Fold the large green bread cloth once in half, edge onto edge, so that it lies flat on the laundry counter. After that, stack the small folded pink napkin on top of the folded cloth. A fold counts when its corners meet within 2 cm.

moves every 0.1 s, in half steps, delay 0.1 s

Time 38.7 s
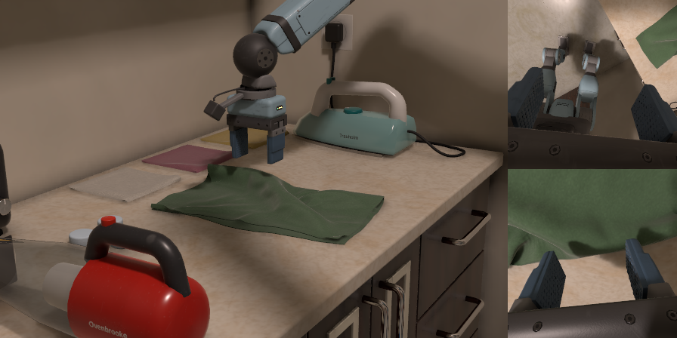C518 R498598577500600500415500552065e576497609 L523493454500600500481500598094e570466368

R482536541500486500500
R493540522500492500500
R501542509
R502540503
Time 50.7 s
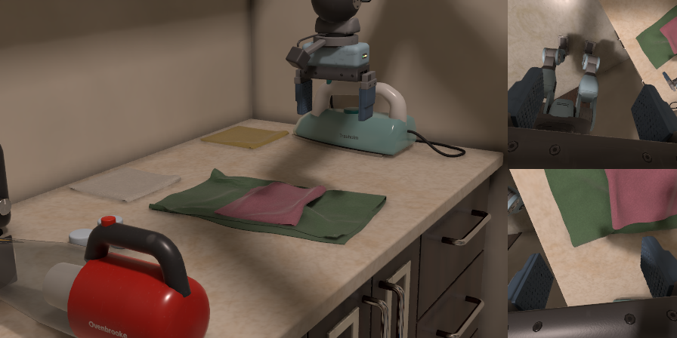C518 R531570543500600500413500548094e587487618 L523493454500600500481500598094e570466368

hold
hold
hold
hold
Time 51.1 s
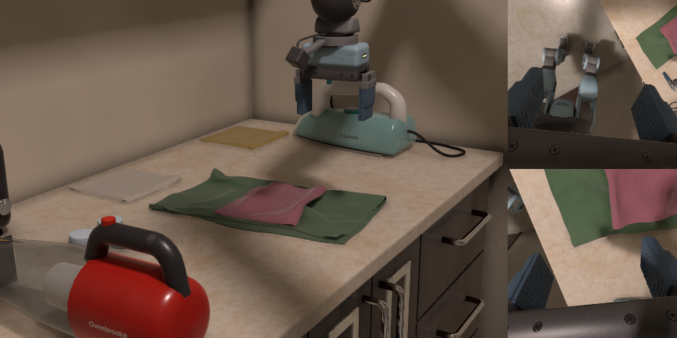C518 R531570543500600500413500548094e587487618 L523493454500600500481500598094e570466368

hold
hold
hold
hold
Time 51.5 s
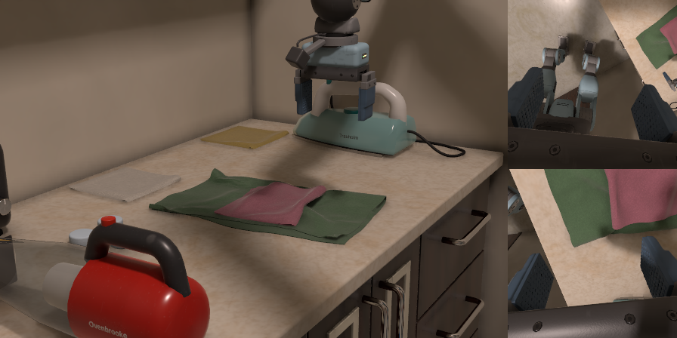C518 R531570543500600500413500548094e587487618 L523493454500600500481500598094e570466368

done
